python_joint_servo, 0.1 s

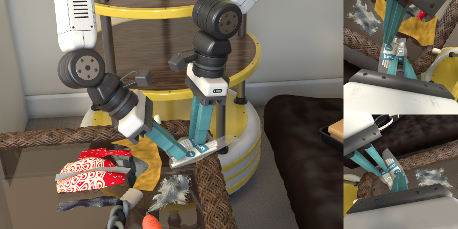R joints 5 99 -5 54 57 46 39, 658 6 31, 2 67 -74, 100 -3 -1, 0. L joints 32 99 45 84 79 -42 -12, 595 50 29, 5 -17 -98, -96 -28 -1, 20. Camera 1622 -21 681, -86 2 -50, 4 100 -4
right.servo_j([0.092, 1.729, -0.079, 0.935, 1.000, 0.801, 0.685])
right.gripper.move(0.000)
left.servo_j([0.553, 1.734, 0.782, 1.458, 1.385, -0.740, -0.217])
left.gripper.move(0.020)

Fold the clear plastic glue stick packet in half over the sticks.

right.servo_j([0.094, 1.751, -0.079, 0.906, 0.999, 0.801, 0.690])
left.servo_j([0.553, 1.727, 0.777, 1.470, 1.367, -0.732, -0.197])
